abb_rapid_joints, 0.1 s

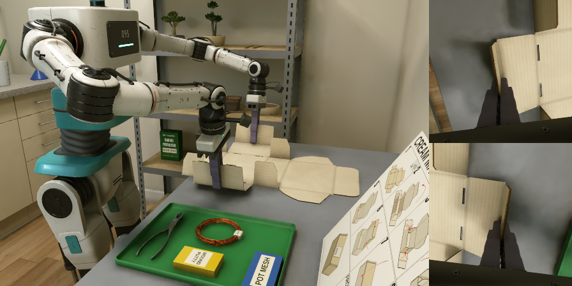R joints 70 43 -87 102 78 -72 68, 450 -137 32, 3 20 -98, -15 -97 -20, 3. L joints 73 49 -87 81 91 -74 22, 510 264 33, -3 -20 -98, -15 -97 20, 2. Torso joints 404. Base. Camera 626 -1027 454, -19 93 -32, 98 20 -1
T_ROB_R: MoveAbsJ [70.4,42.5,-87.0,101.8,78.4,-72.4,67.6], vmax, fine, tool0;
T_ROB_R: g_MoveTo 3.1;
T_ROB_L: MoveAbsJ [73.3,48.7,-86.6,81.5,91.2,-74.4,22.4], vmax, fine, tool0;
T_ROB_L: g_MoveTo 2.3;
Set_torso [403.5];
Set_base [0.0,0.0,0.0];

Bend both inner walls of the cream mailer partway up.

T_ROB_R: MoveAbsJ [72.4,40.6,-86.1,101.8,79.8,-75.1,69.2], vmax, fine, tool0;
T_ROB_R: g_MoveTo 0.0;
T_ROB_L: MoveAbsJ [74.9,48.4,-86.0,83.6,91.4,-76.4,25.0], vmax, fine, tool0;
T_ROB_L: g_MoveTo 0.0;
